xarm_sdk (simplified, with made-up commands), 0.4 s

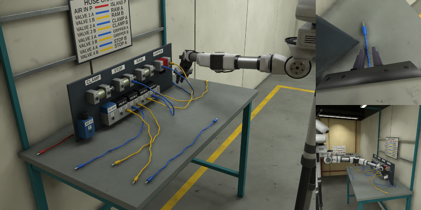R 986 -238 43, 44 -23 -87, -46 -89 0, 22. Base. Camera -38 1476 769, 52 -75 -41, -83 -56 -4
arm.set_servo_cartesian([986.1, -238.5, 43.4, 179.9, -29.6, -27.0])
arm.set_gripper_position(168)
base.move(0.0, 0.0, 0.0)

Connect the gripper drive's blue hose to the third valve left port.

arm.set_servo_cartesian([988.1, -235.1, 24.3, 179.9, -29.6, -27.0])
base.move(0.1, 0.0, 0.0)
